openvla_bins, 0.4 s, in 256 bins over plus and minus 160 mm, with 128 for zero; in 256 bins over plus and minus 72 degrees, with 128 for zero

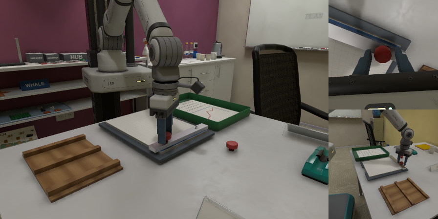R 3 71 598, -1 95 32, -32 30 -90, 46. Base. Camera 318, 1 -95 -32

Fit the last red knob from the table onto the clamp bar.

139 111 123 128 84 113 107 128 128 128
